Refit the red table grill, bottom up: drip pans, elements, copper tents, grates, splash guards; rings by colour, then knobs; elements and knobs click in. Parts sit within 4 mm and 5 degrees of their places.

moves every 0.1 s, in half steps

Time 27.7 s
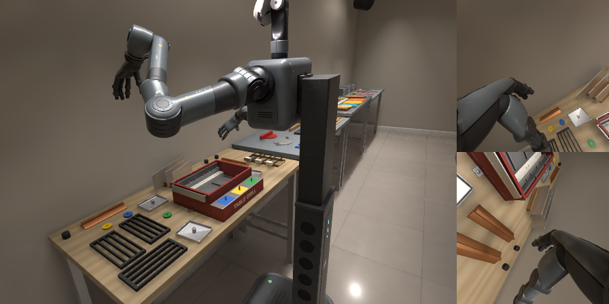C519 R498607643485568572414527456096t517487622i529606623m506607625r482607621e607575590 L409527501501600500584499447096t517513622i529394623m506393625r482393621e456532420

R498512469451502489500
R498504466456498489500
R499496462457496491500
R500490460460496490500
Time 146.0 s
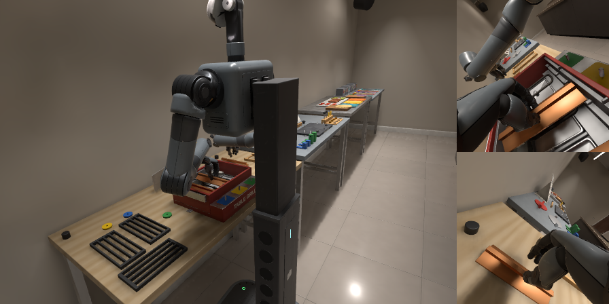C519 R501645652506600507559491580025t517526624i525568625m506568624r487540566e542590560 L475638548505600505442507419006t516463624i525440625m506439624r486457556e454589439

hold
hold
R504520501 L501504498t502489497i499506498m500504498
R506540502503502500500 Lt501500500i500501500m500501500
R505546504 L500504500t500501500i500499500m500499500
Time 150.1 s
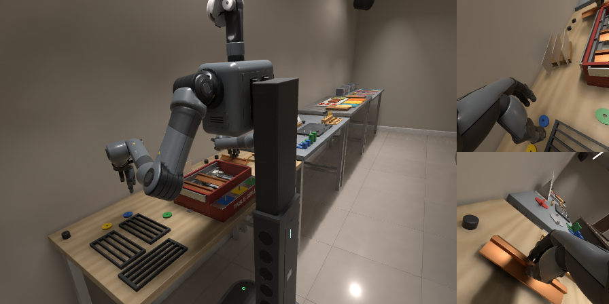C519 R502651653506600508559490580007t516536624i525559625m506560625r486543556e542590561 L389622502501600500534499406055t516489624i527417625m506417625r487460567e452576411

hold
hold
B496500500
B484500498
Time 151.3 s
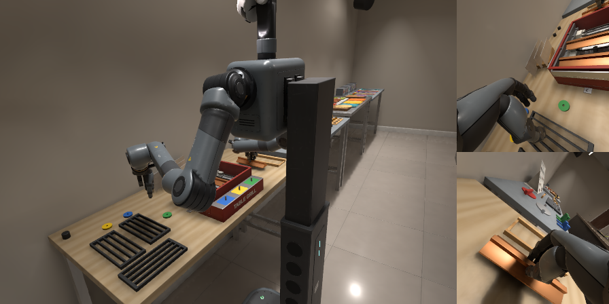C519 R529651636506600508561490579007t516536624i525559625m506560625r486543556e567590543 L414622487500600500532500405055t516489624i527417625m506417625r487460567e474576395

hold
hold
hold
hold
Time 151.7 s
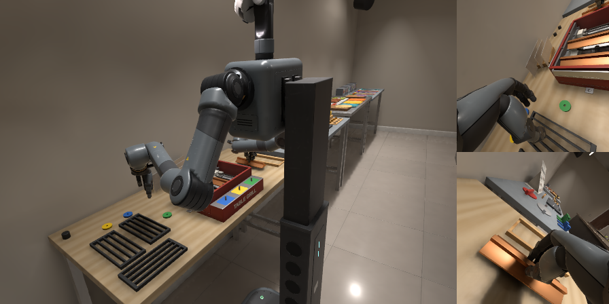C519 R528651637506600508561490579007t516536624i525559625m506560624r486543556e566590544 L413622488501600500532499405055t516489624i527417625m506417625r487460567e474576396

hold
hold
R496478499 L498482496500498500500
R496452492 L504464485500496500500
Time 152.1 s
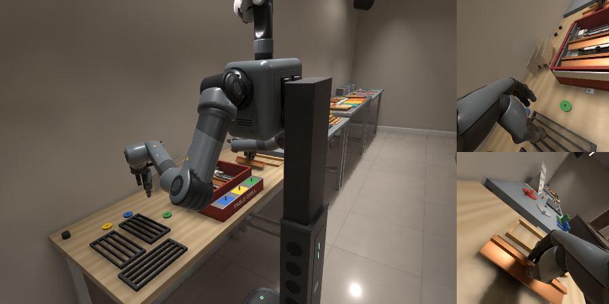C519 R527648637506600508561490579007t516536624i525559625m506560624r486543556e567590543 L412620487501600500533500406055t516489624i527417625m506417625r487460567e474576395

R490436477 L512468464500490500500
R481430461e508504483 L517484440500484500500
R468432446e516500489 L521510421500478500500
R459442432498498499500e511500486 L524530411500472500500
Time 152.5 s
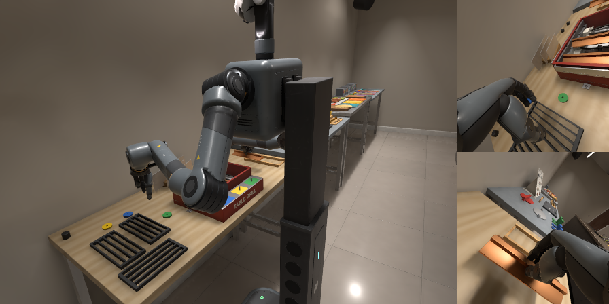C519 R523634627506600508561490579007t516536624i525559625m506559624r486543556e569590540 L416619474501600500545500411055t516489624i527417625m506417625r487460567e483573388

R451452421e505502486 L525540406500470500500
R449462415e502502487 L526542405500470500500
R447466411498500499500e493504482 L526542405500472500500
R445468409 L526542405498472499500
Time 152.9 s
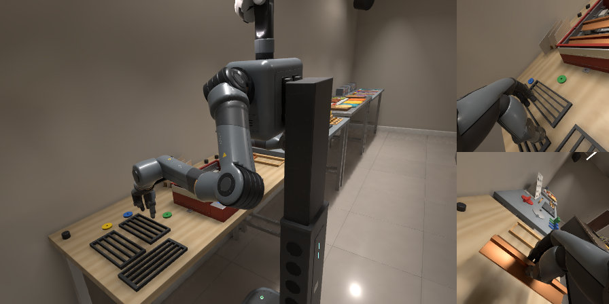C519 R512626609506600507560490579007t516536624i525559625m506559624r486543556e569591537 L422627454501600501564500423055t516489624i527417625m506417625r487460567e504569382

R445468409498498499500 L523544405498472499500
R445466409 L524546408500472500500
R447466411498498499500 L523556420500474500500
R446470412 L519566432499478502500
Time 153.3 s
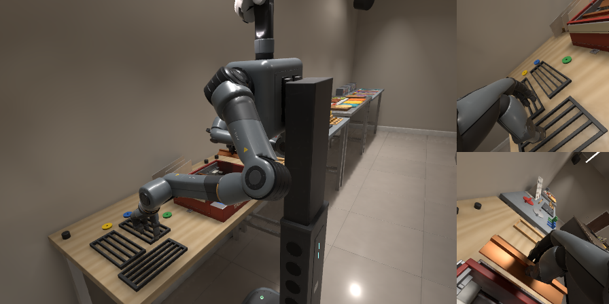C519 R502619592507600507559490580007t516536624i525559625m506559624r486543556e563592530 L426636437501600501577500436055t516489624i527417625m506417625r487460567e519564382

R448478416 L512564457499486502500
R451490421497500500500e458498449 L506554479
R459514432497498500500e469496455 L502530494
R468534446e487498478 L501510498
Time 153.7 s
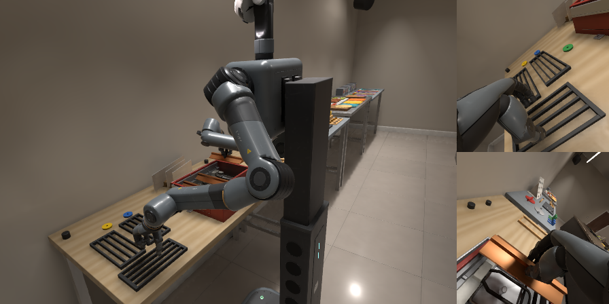C519 R491619574507600506558491581007t516536624i525559625m506559624r486543556e556592521 L428647431501600501580500440055t516489624i527417625m506417625r487460567e522566384

R482546467498500499500e500500503 L500500500
R494548485e508502516
R500530497e508500513
R500510500
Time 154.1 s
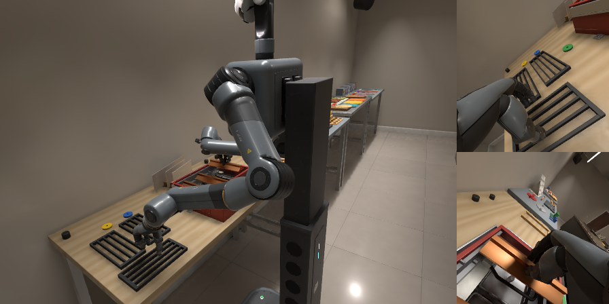C519 R489627571507600506558491581007t516536624i525559625m506559624r486543556e556592522 L428647431500600501580500440055t516489624i527417625m506417625r487460567e522566384

hold
hold
R504502501496498499500
R509506502494498498500
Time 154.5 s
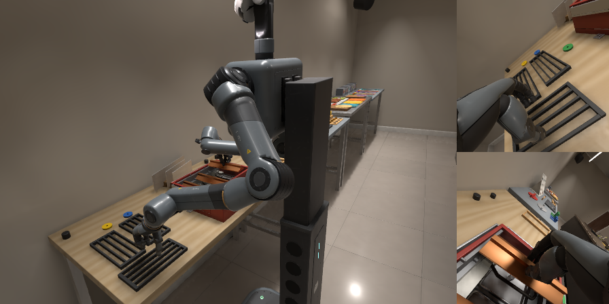C519 R490627571508600504558492581007t516536624i525559625m506559624r486543556e557592522 L428647431501600501580500440055t516489624i527417625m506417625r487460567e522566384

R506512502
R502514501
R496512502e498502509
R492506504e497502518
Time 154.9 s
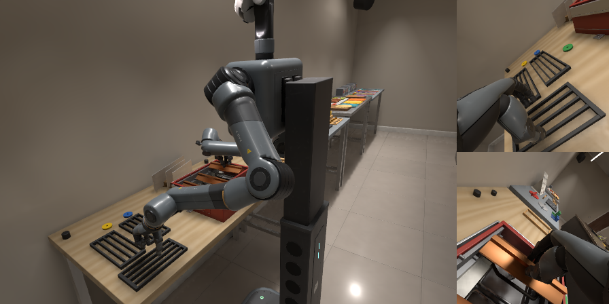C519 R490630571508600503558493581007t516536624i525559625m506559624r486543556e557592523 L428647431500600501580500440055t516489624i527417625m506417625r487460567e522566384

R495506504499500504500e504500515
R502510501496502509500e516500509
R506514502488502519500
R507518500482500521500
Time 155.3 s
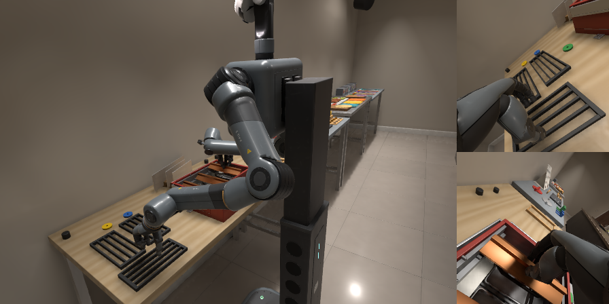C519 R490633571499600497559503581007t516536624i525559625m506559624r486543556e560592524 L428647431501600501580500440055t516489624i527417625m506417625r487460567e522566384

R507518500486500515500
R504514501492500507500
R505508506
R507504510501500498500
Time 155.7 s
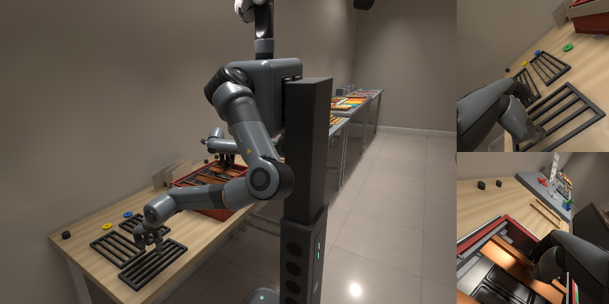C519 R491635572494599492558510581007t516536624i525559625m506559624r486543556e563592523 L428647431500600501580500440055t516489624i527417625m506417625r487460567e522566384

R504504505512500491500
R496506495521500486500
R493506490521500486500t502522492m500492496
R494506491514500491500
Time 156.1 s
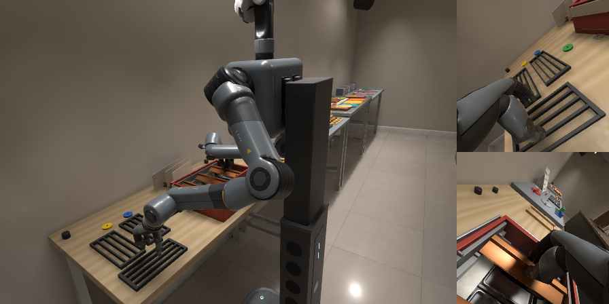C519 R490637571503600505558494581007t516536624i525559625m506559624r486543556e561592524 L428647431500600501580500440055t516489624i527417625m506417625r487460567e522566384

R496504495
R497502498
R498502499
hold
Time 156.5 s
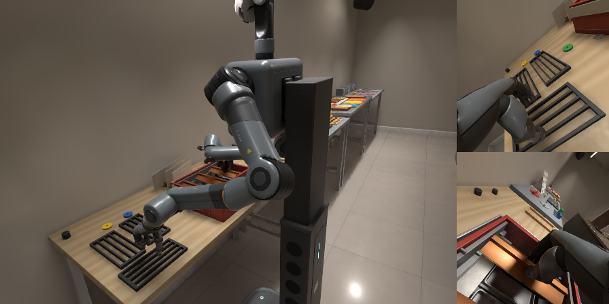C519 R490637571504600506558493581007t516536624i525559625m506559624r486543556e560592524 L428647431500600501580500440055t516489624i527417625m506417625r487460567e522566384

hold
R500502500t501511497i499493498m500496499 L501518498
Rt500499500i500499500m500499500 L501536498501498498500
R500504500i500501500m500501500 L503544500
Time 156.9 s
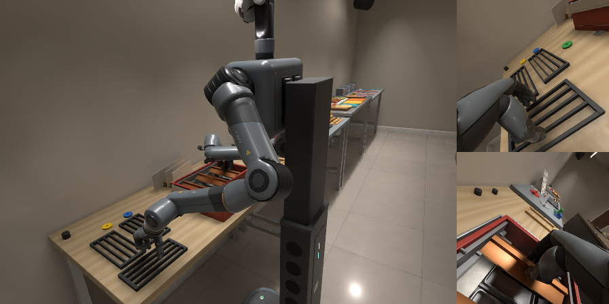C519 R490637571504600506558493581009t516534624i525560626m506560624r486543556e560592524 L428652431501600501581500441055t516489624i527417625m506417625r487460567e521567385

R500500500t500499500i500501500m500502500 L502542501500500500500
R500482500t500498500i500502500m500502500 L502536501
R500462503501498498500t500497500i500503500m500503500 L500528500
R500444517500492500500t501491499i501508499m500508500r500499504e502500521 L501522498
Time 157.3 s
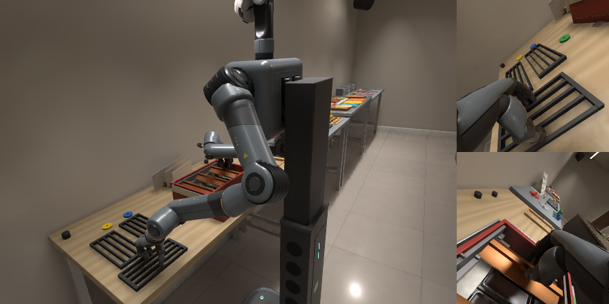C519 R490632571504600506557493582014t516532624i525562625m506563624r486543556e560592524 L428659431501600501581500441055t516489624i527417625m506419624r487460567e520570387

R497436535500484500500t501493499i501507499m500507500r500499505 L500518500t500497500i500503500m500503500
R494448558498476499500i500504499m500504500r500499505 L503516500t500495500i500505500m500499501
R488466576497470500500t500503500i500497500m500497500r500499507 Lm500498501
R487478585497466500500t501507499i500497500m500498500 L500514500t501494500i500503500m500502500
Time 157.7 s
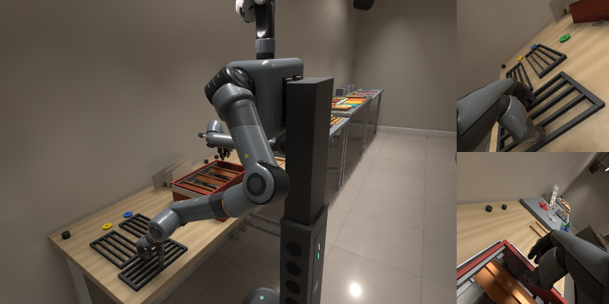C519 R489622585503600505541494591022t517527624i525566625m506566624r487541564e562592533 L428660431499600502581502441052t516488624i527419625m506420624r487460567e520570388

R487482588499464502500t502518496i499493498m500494498r500499502 Lt502481497i499509499m500509499r500500498
R488484586499462502500t500501500i500499500m500499500r500500501 Lt503467493i499515498m500515497r500500497
R488486586499462502500t501509498i500495499m500495499r500500499e520486560 Lt503463490i499517497m500516496
R487484585499464502500t499493502i500502501m500500501r500500501e519482562 Lt504462490i499519497m500518496r500500497
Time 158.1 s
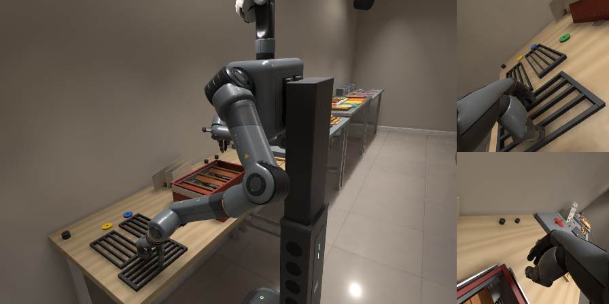C519 R487619601501600504517496598011t517536622i525563624m506563624r487540566e566590545 L428660431499600502581502441049t516486623i526421625m506421623r487460564e520570388

R487484588497464500500i500501501 Lr500500497
R487486588497464500500i500502501
R487486588499464502500 Lr500500497
R488486586500464500500
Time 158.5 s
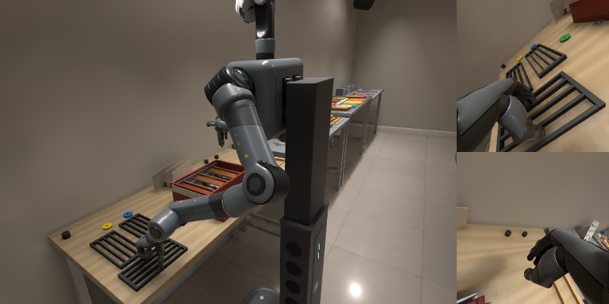C519 R485616622500600502487498599016t517531623i525564625m506563624r487540566e568585557 L428660431499600501581502441048t516486624i526421625m506421623r487459560e520570388

R488486586500464500500t500499500
R488488586497464500500 Lr500499497
R488492583497466500500
R488506576498468499500
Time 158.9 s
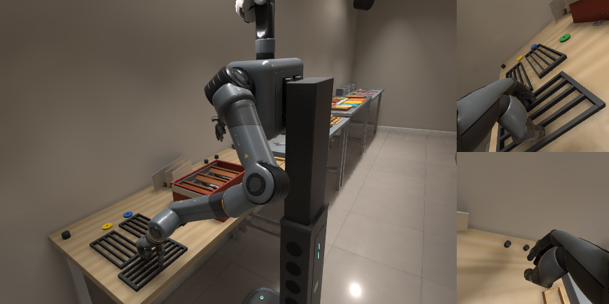C519 R483613640500600500462500592016t517530623i525564625m506563624r487540566e568579568 L428660431499600501581502441048t516486624i526421625m506421623r487459557e520570388

R491524563500474500500
R494540538500484500500 Lr500499499
R497546518500492500500
R496534505
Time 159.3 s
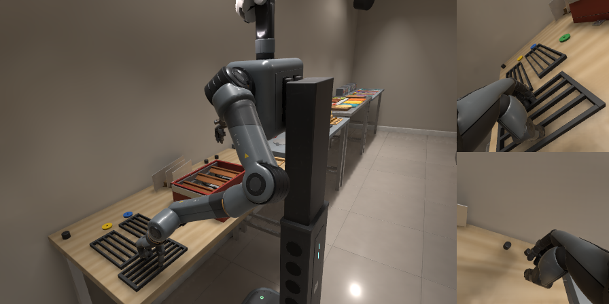C519 R482620648501600500452500588017t517530623i525564625m506563624r487540566e566576572 L428660431499600501581502441048t516486624i526421625m506421623r486458556e520570388

hold
hold
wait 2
R496500499
R494502498
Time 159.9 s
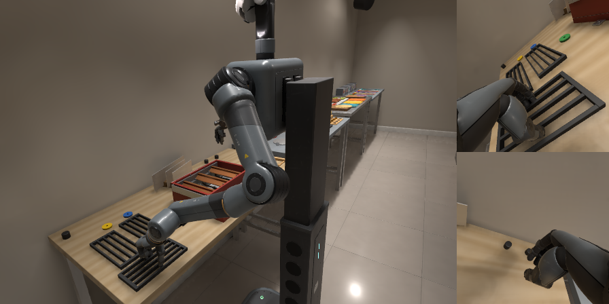C519 R482621648500600500452500588017t517530623i525564625m506563624r487540566e566576572 L428660431499600501581502441048t516486624i526421625m506421623r486458556e520570388

R493502500
hold
R496500499
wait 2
L501504498
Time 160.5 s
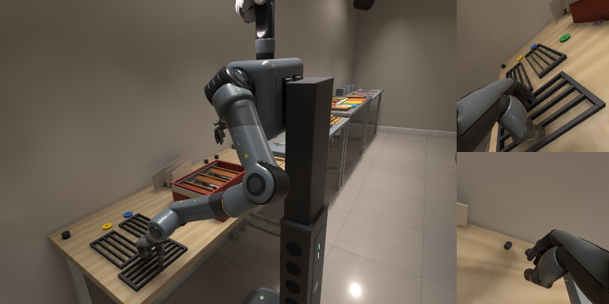C519 R481622648500600500452500588017t517530623i525564625m506563624r487540566e565576572 L428660431499600501581502441048t516486624i526421625m506421623r486458556e520570388

L501492498
L500480500
L502464501e508490493
L504436508500504500500e512480487
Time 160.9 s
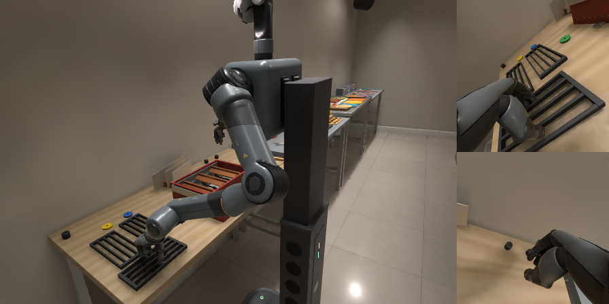C519 R481622647501600500452500588017t517530623i525564625m506563624r487540566e565576572 L428657431501600501581500441049t516486624i526421625m506421624r486458556e521569387

L507418518500508500500
L509406532500516500500
L514416548498522499500
L519430562498530499500
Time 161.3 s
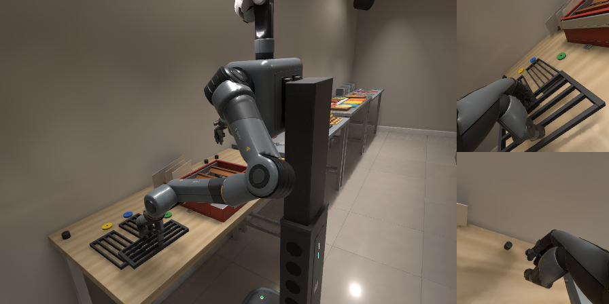C519 R481621648500600500452500588017t517530623i525564625m506563624r487540566e565576572 L430641435501600501575500434048t516486624i526421625m506421624r486458556e521563381

L522446571500534497500
L524458578500536497500
L525466581498536499500
L526472579498538499500e447512498
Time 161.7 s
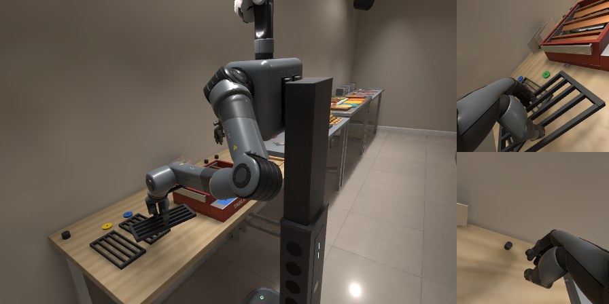C519 R481622648500600500452500588017t517530623i525564625m506563624r487540566e565576572 L436631453503600499554497416048t516486624i526421625m506421624r486458556e512561377

L526474579498538499500e442516501
L526474579498536499500
L524472578500536497500
L525472581500538497500
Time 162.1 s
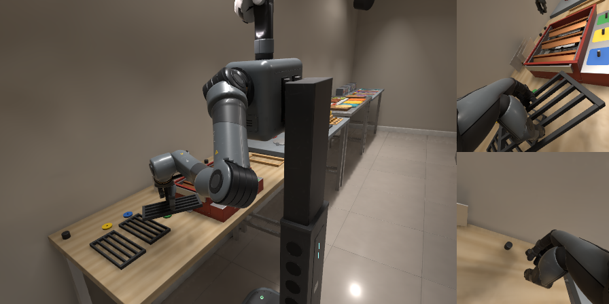C519 R481622648500600500452500588017t517530623i525564625m506563624r487540566e565576572 L441626469503600496529496404048t516486624i526421625m506421624r486458556e498565378

L525474581498538499500
L526474579498536499500
L526472579498536499500e429528545
L527472580498536499500
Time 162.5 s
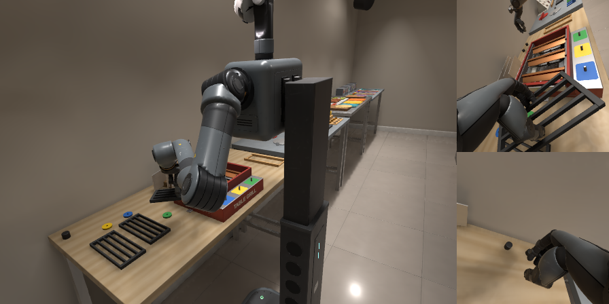C519 R481622648501600500452500588017t517530623i525564625m506563624r487540566e565576572 L446622486502600493501493400048t516486624i526421625m506421624r486458556e482570386

L527472580500536500500
L526474579500538500500
L526474579498538499500
L526472579498536499500
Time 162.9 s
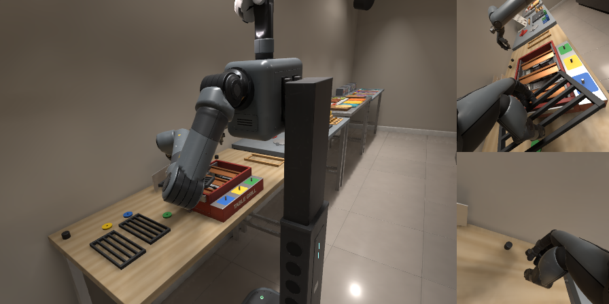C519 R481622648500600500452500588017t517530623i525564625m506563624r487540566e565576572 L452617503500600492473492404048t516486624i526421625m506421624r486458556e466575400

L526474579498536499500e446518587
L527484575500534500500
L526494569500532500500
L521516558500528500500
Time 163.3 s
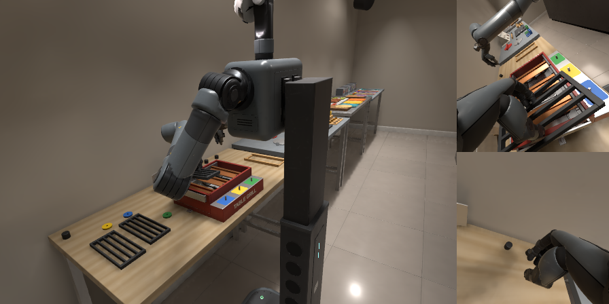C519 R481622648500600500452500588017t517530623i525564625m506563624r487540566e565576572 L457615519498600490450491414048t516486624i526421625m506421624r486458556e456578418

L517534545500522500500
L510546527500512500500
L506546512500506500500
L503528502
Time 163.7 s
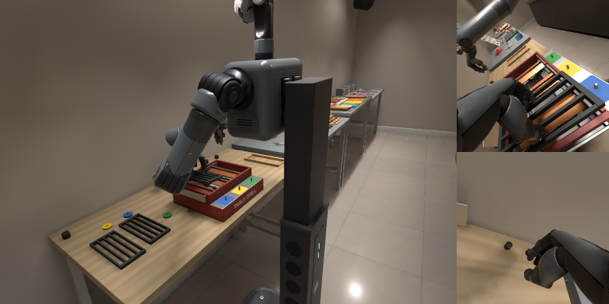C519 R481622648501600500452500588017t517530623i525564625m506563624r487540566e565576572 L459625526497599490440490420048t516486624i526421625m506421624r486458556e455579426

hold
hold
hold
L500502497502498501500
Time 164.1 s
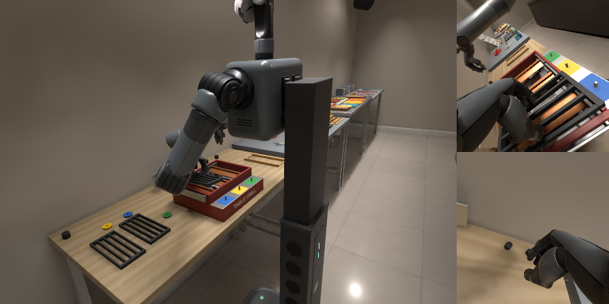C519 R481622648500600500452500588017t517530623i525564625m506563624r487540566e565576572 L460626526497599490440491420048t516486624i526421625m506421624r486458556e455579426

L500510497
L500514497502498501500
L500510500
L496504502
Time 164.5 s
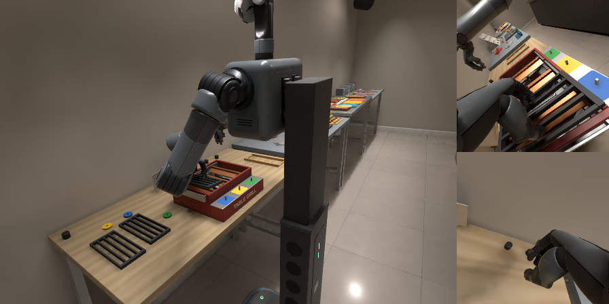C519 R481622648500600500452500588017t517530623i525564625m506563624r487540566e565576572 L459629526497600491441491419048t516486624i526421625m506421624r486458556e456580425

L495500504500500503500
L498500503504500505500
L504504501505500506500
L508502503504500505500
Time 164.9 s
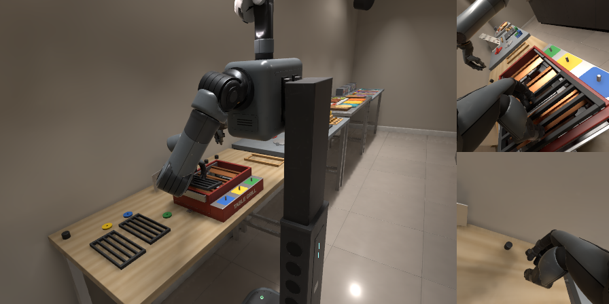C519 R481622648500600500452500588017t517530623i525564625m506563624r487540566e565576572 L459631526494600493442491419048t516486624i526421625m506421624r486458556e457580424

L510500507502500501500
L505502504508500496500
L500506497514500491500
L498506493514500488500
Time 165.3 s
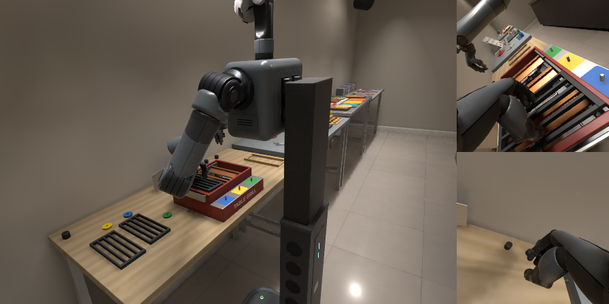C519 R481622648500600500452500588017t517530623i525564625m506563624r487540566e565576572 L459632527496600499441497419048t516486624i526421625m506421624r486458556e458581422

L498504493510500493500
L499502494
L500500497501500498500
L501500498
